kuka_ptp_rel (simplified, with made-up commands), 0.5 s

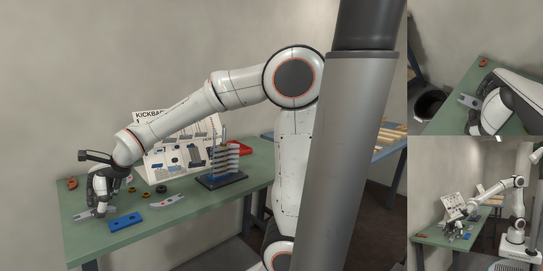R joints -33 0 121 -11 24 33, 519 338 14, -8 33 -94, 100 8 -6, 26, tips 24 33 155, 24 99 156, 9 62 105, -14 57 94, -30 55 84. Torso joints 275. Base. Camera -156 380 451, 79 -53 -30, -55 -84 2

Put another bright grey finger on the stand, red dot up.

PTP_REL {A1 0.05, A2 1.60, A3 0.76, A4 0.07, A5 -2.73, A6 1.33}
GRIP(25.8)
